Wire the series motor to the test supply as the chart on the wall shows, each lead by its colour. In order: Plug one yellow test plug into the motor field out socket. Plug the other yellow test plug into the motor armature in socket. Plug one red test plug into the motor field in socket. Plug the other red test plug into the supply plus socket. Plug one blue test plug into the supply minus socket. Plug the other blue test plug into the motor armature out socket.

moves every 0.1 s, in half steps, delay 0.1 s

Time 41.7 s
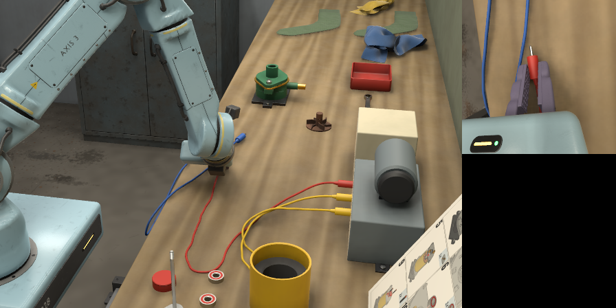C527 R497663560509571570599500487013e460552522

hold
hold
hold
R500482500498506499500
R503462499496514500500
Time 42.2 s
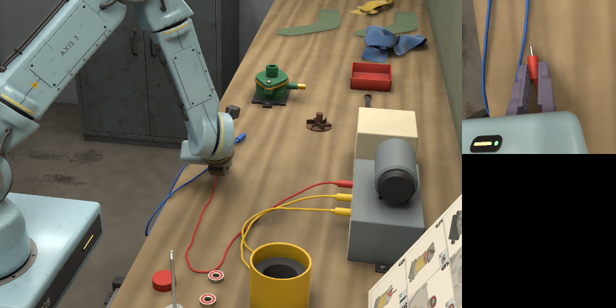C527 R497663559510571570599500486012e460552522

R507444499495524502500
R516438499495532502500
R527448499493538501500
R535470501492538503500
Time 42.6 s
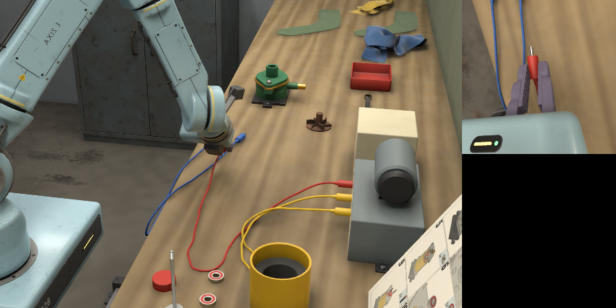C527 R500651559522574564594500467012e450543520

R545488503494536504500
R547494502495536502500
R548498500495536502500
R550500501497538503500
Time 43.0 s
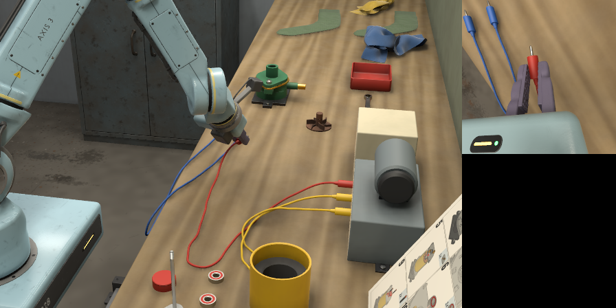C527 R509648560536577552582500442012e446541522

R550502501497538501500
R548500500497536501500
R548500500500536500500
R551502499500538500500
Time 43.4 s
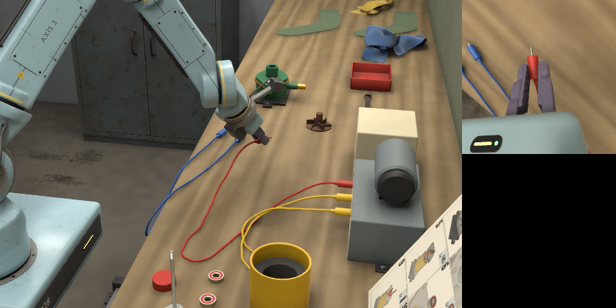C527 R520648560548579538563500422012e446544526

R550500501501538498500
R548500500501536498500
R548500500502536496500
R548500500500536496500
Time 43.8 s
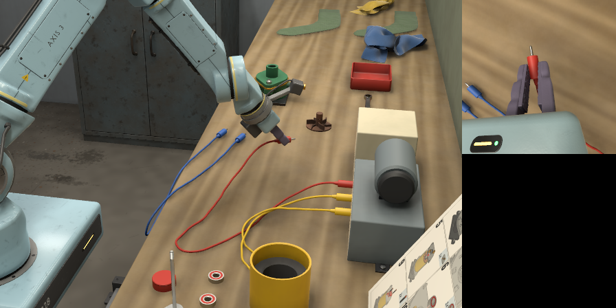C527 R531648560557578524538500408012e449548529

R548500500501536494500
R548500500501536494500
R550502501502536492500
R552506497502536492500
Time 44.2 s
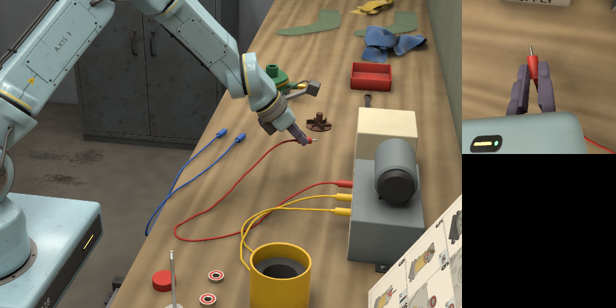C527 R542648560565576507511500401012e452555534

R553514494500534491500
R555520490499530493500e533552515
R546522490498524495500e534546507
R535518490500516496500e528534502
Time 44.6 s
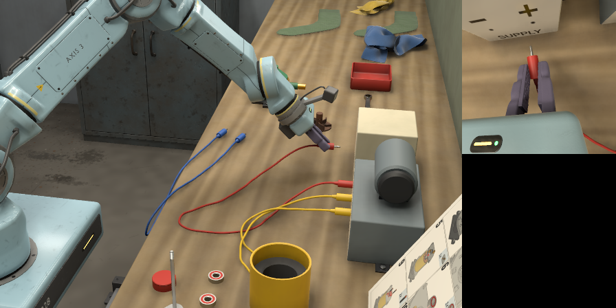C527 R554652558568572491487500401012e457565539

R518510495499508497500e515518500
hold
hold
hold
R503500499
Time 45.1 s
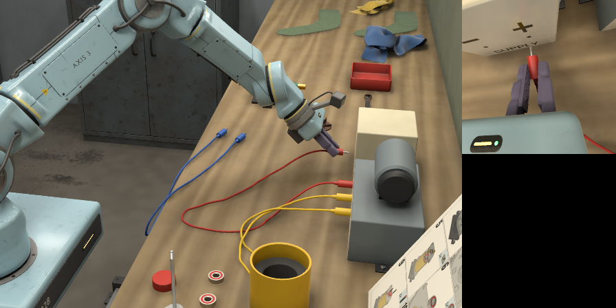C527 R557654557569571486481499402012e461570539

R507500499
R510500498
R512500499
R512498499
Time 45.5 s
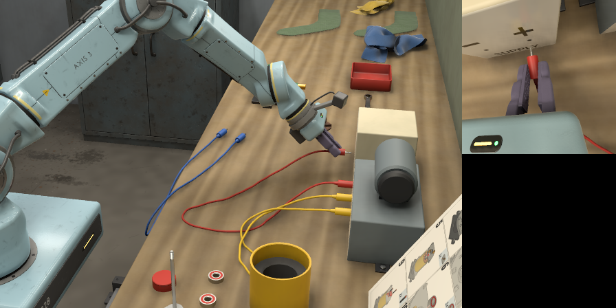C527 R558654557569571486481499402012e462571538

R512500499
R511500496
R512500497
R514502498
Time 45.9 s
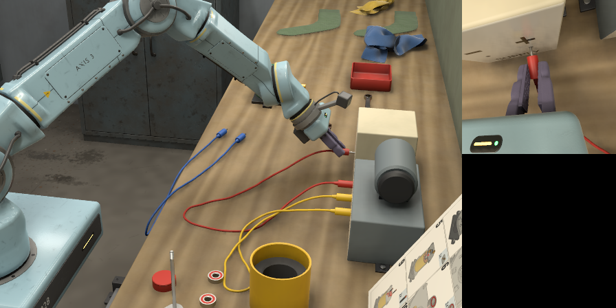C527 R560653556569571486481500402012e464571537

R514502498
R514502498e515504487
R519502498e517504482
R521502497
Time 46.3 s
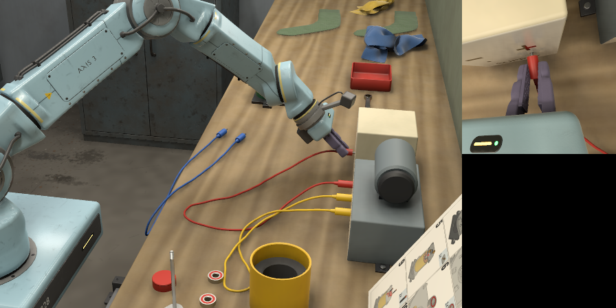C527 R562653556569571486481499402012e466572535

R524502496
R521502497
R527502495
R502502501
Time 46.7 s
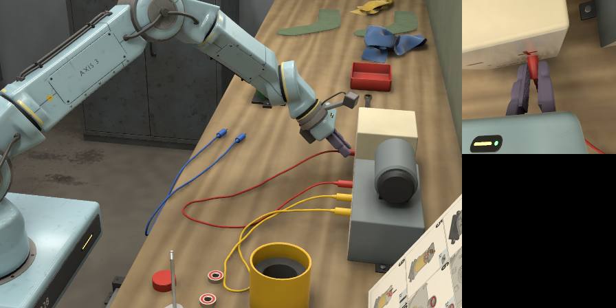C527 R563653556568572486481499402012e468572533

R502502501501500498500
hold
hold
hold
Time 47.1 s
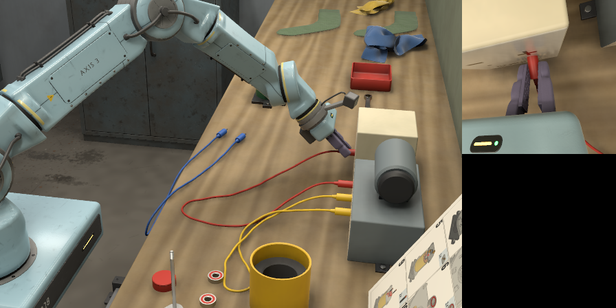C527 R563653556568572487481499402012e467572533

hold
R503502499501500498500
R500502500
hold
hold
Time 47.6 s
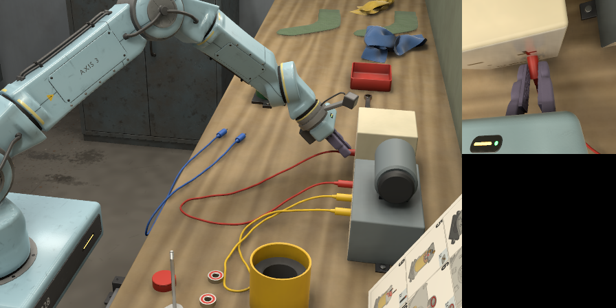C527 R563653556569571487481500402012e467572534

hold
hold
R497502501
hold
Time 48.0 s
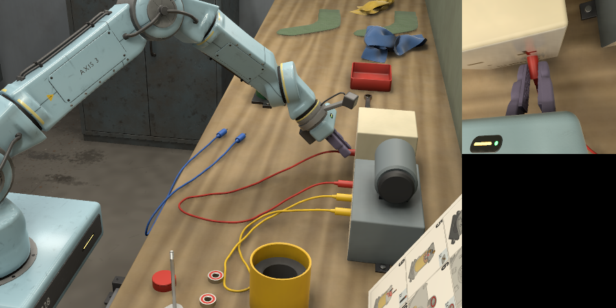C527 R563653556569571487481500402012e467572534

hold
R500500500
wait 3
R500500500500500500514
hold
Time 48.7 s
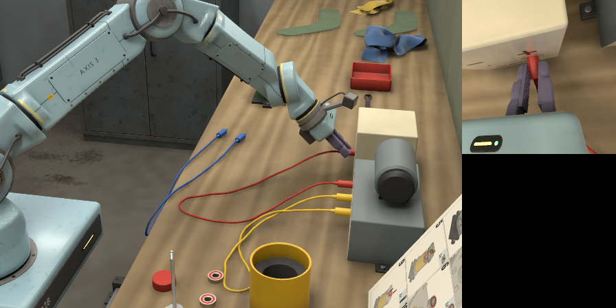C527 R563653556569571487481500402012e466572534

hold
hold
R496494500
R484482501500496500500
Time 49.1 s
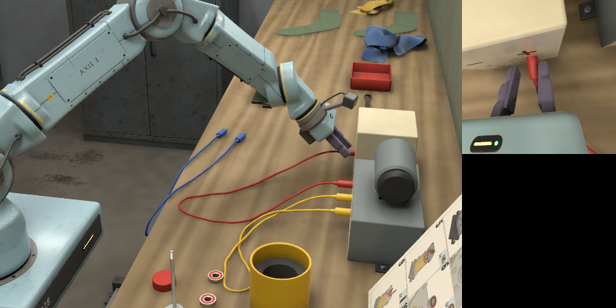C527 R563653556569571487481500402026e466572534

R468466503501492503500
R448454507502482505500
R437458513501474507500
R433476522500470509500
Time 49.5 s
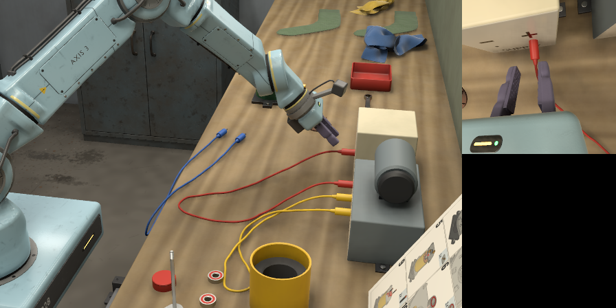C527 R556647557569572492488500401026e461563532

R440494525499466511500
R444504527498464510500
R444504527498464508500
R443506529499464506500
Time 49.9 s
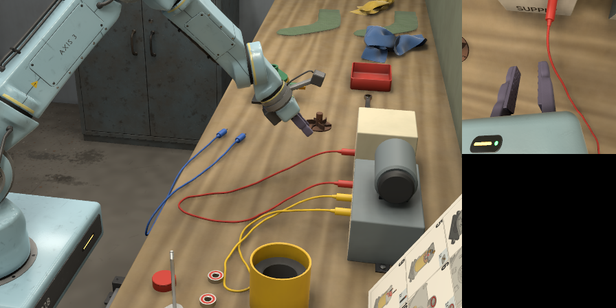C527 R541644563563577510517499401026e456553527

R444504527500464504500
R441504528499464502500
R441504528500464500500
R442504530500464500500
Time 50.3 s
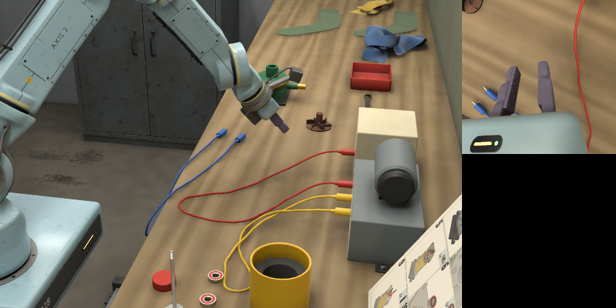C527 R528645569556579526543500410026e451548526

R443504529501464498500
R443502529503464497500e454498532
R442502530504464495500e462498524
R446502526505466494500e469498519
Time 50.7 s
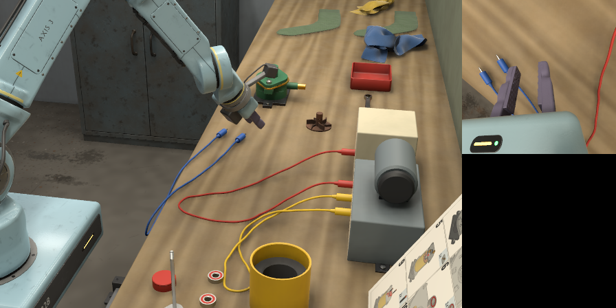C527 R517646574549578540563500423026e441547533

R448508527507466494500
R458520529507466494500
R472530527507468494500
R488536521506476496500
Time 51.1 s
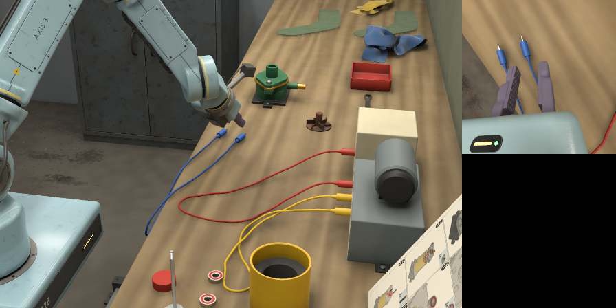C527 R505649581538573557583500444026e436547537

R501532512505486498500
R504518506
R501504503500498500500
hold
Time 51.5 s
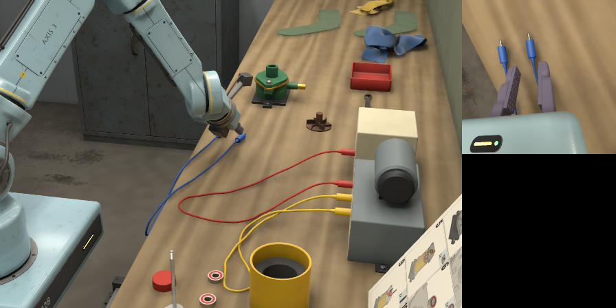C527 R505654583534570562588500452026e440553540

hold
R507510514
R513522528500498500500
R514530533
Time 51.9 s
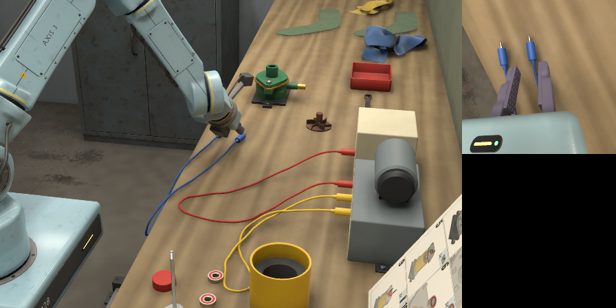C527 R506655585534571562588500452026e440554541

R512530527500498500500
R504528520
R501524512
R497512505
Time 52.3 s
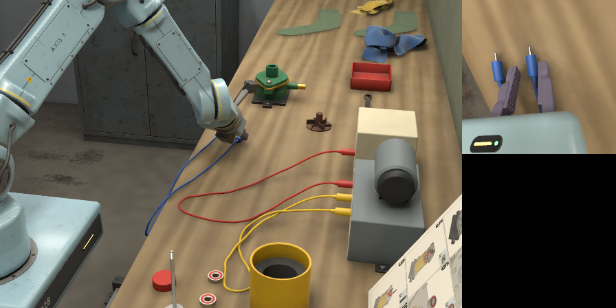C527 R508661591533571563588500453026e443560545

hold
hold
R500498500500500500474
hold
hold
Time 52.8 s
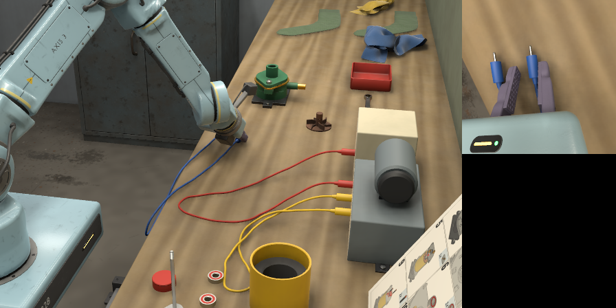C527 R507662591533571563589500453026e443562546

hold
hold
hold
hold
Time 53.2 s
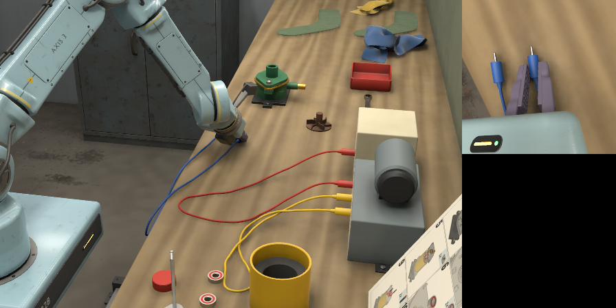C527 R507662591533571563589500453013e443562546

hold
R500482500500506500500
R503462499497512501500
R509442495497522503500
R519434493497530503500
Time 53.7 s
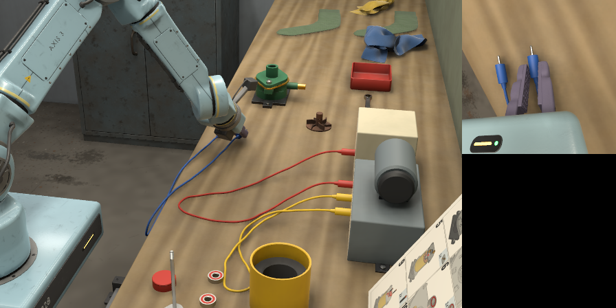C527 R508658591535571561586500450013e441558544

R529448489496534505500
R540470485496534505500
R549490481497536503500
R551496480497536503500
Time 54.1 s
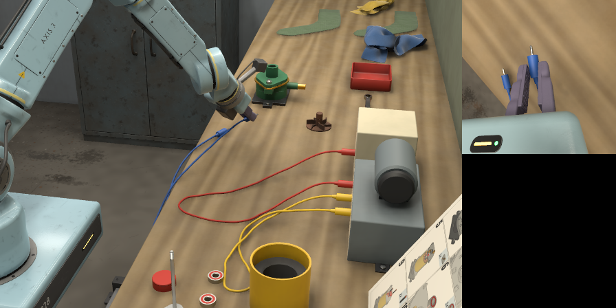C527 R514648589546574549572501431013e440551539

R551500480497536503500
R554502479497536501500
R551502480500536500500
R551500480500536500500
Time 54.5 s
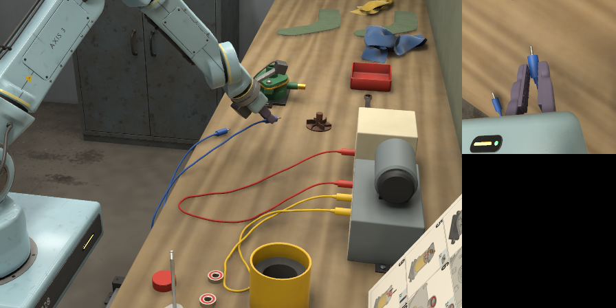C527 R524647585555576535553500415013e446553536

R552500478500536500500
R551500480501536498500
R551502480500536496500
R551500480501534494500
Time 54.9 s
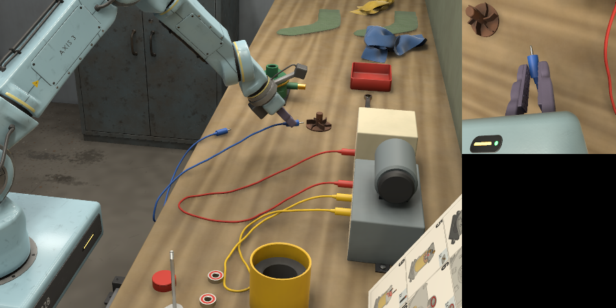C527 R537647580563576517525500403013e452557536

R554502479501534494500
R557506478501536494500
R558516480500532496500
R556520484498526495500
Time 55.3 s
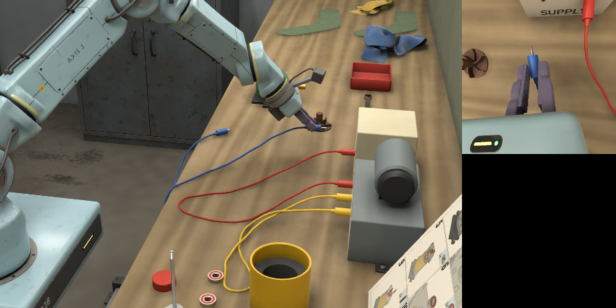C527 R548648575568573499499500400013e457565539

R547522489500520496500e536550499
R535518492500514496500e535538492
R520510494
R507502499500502500500
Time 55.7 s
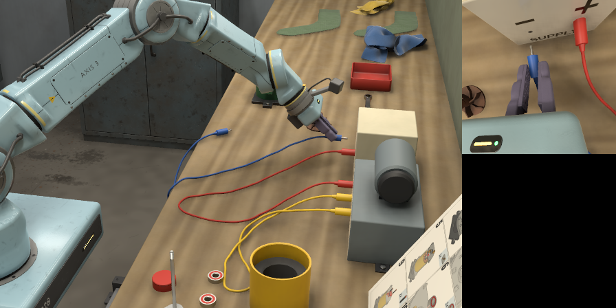C527 R559653572569571487482500402012e465576539

hold
hold
hold
hold
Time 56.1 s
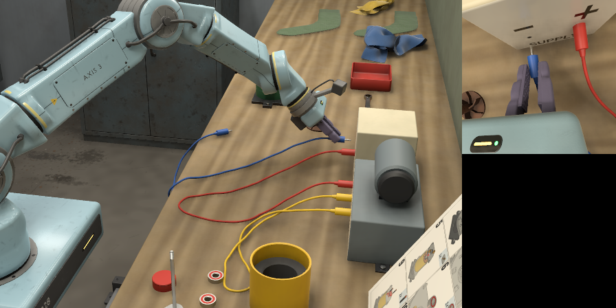C527 R560653572569571487481500402013e466577538

hold
hold
hold
hold
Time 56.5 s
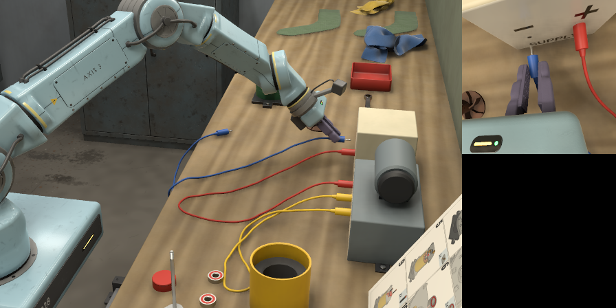C527 R560653572569571487481500402013e466577538

R504500500
R510502498
R512502497
R512500499
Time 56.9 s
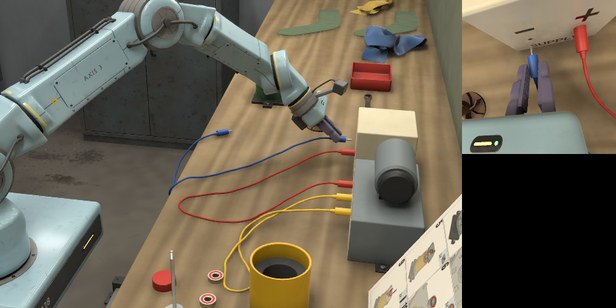C527 R561653572569571487481500402013e467578538

R512500499
R512500499
R512500497
R514502498
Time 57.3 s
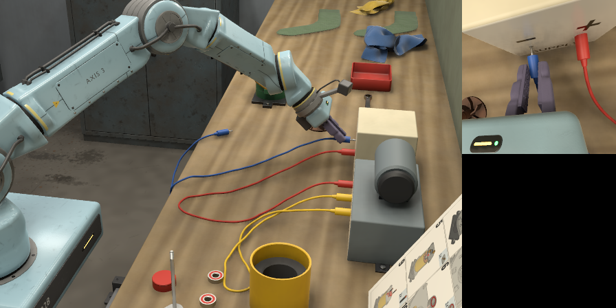C527 R563653571569571487481500402013e468579537

R514502498
R514502498
R517502497e517510488
R521502497e520512485
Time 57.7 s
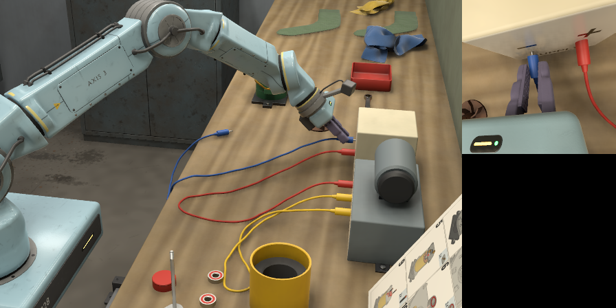C527 R564653571569571487481500402013e470580536

R527502495
R528502496
R500502500
R493502501501500498500
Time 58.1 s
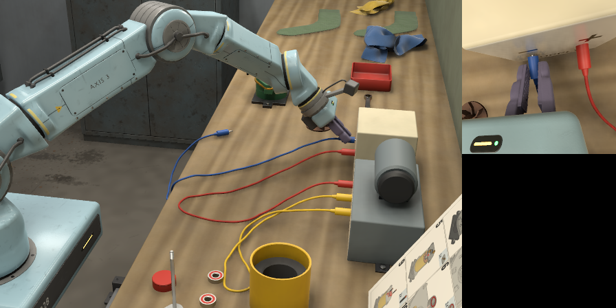C527 R566653571568572487481499402013e472581534

hold
R495502502
hold
hold
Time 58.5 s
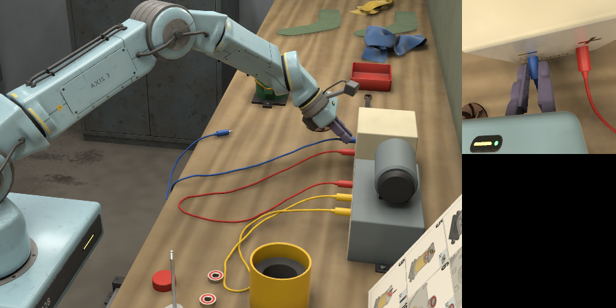C527 R566653571569571487481500402013e471580534

R493502501500500500500
R490502502
R490502502500500500500
hold
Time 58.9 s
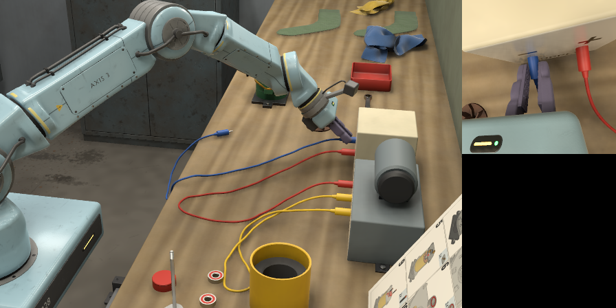C527 R566653571570570487481500402013e471580535

hold
R500498500500500500500
hold
hold
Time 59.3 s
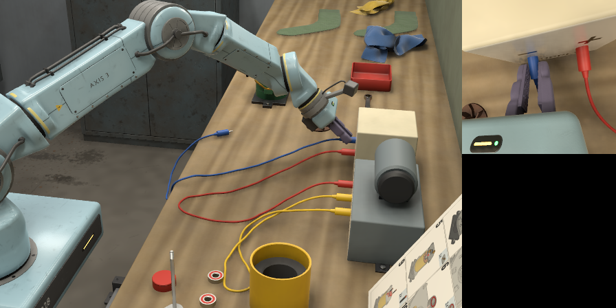C527 R566653571570570487481500402013e471580535

hold
R497500501500500500513
hold
hold
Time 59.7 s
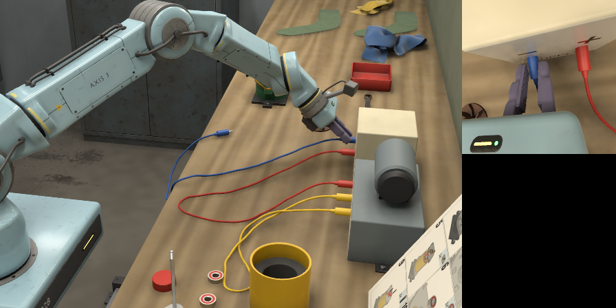C527 R566653570570570487481500402019e471580535

hold
R496494500
R479482502499498502500
R459468503499496502500
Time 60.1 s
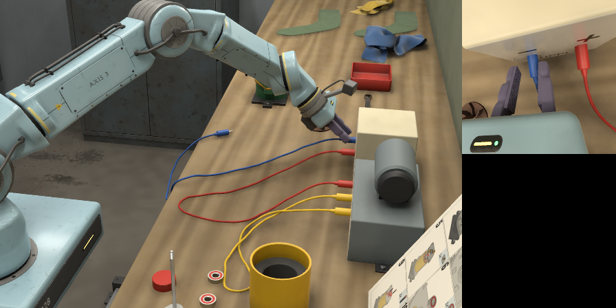C527 R565652571570570487481500402026e471580535

R435456507500490500500
R417458512501486498500
R405474520499482497500
R400494526498478499500
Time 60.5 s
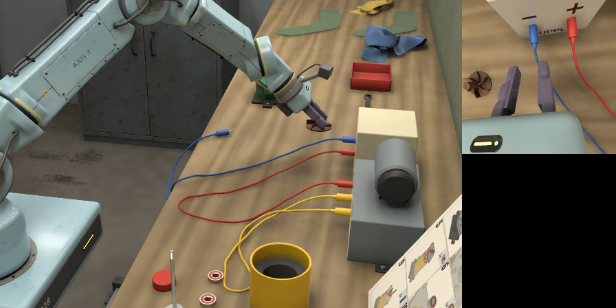C527 R549643573571570493490500400026e460565535

R398502530500478500500
R398502530500478500500
R398506530500476500500
R395506531499476502500
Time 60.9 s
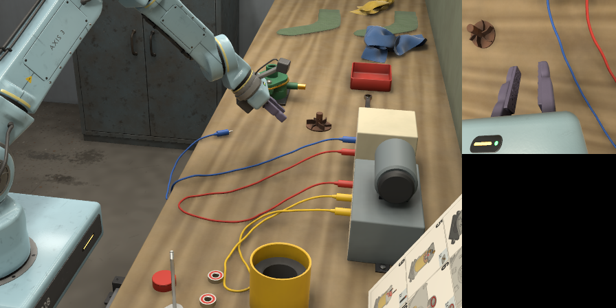C527 R527644579572570506508500400026e443555540

R395504531499476502500
R398506530498478504500e409488526
R398506530498478504500e422486512
R403512530499476506500e459478490
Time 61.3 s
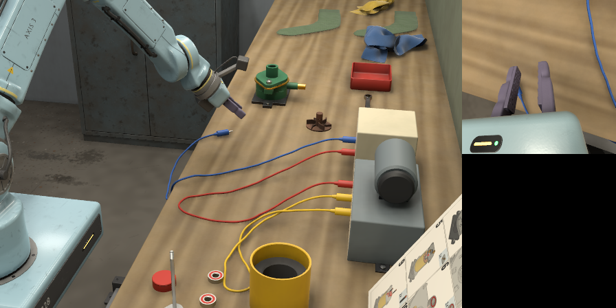C527 R507645585569571516523500403026e424551546

R414522529499476506500e492480483
R437532526497478505500e514492489
R472540518498484504500
R503534508498492504500
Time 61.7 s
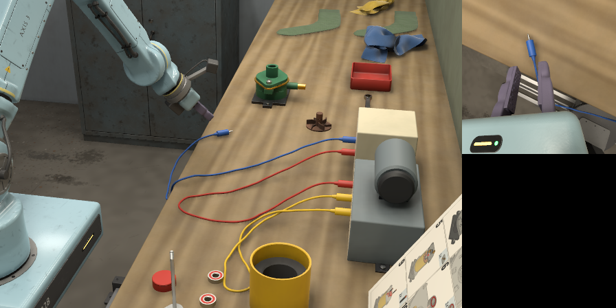C527 R489649591562574527540500408026e419548544

R509518504
R501506503
R500500500
hold
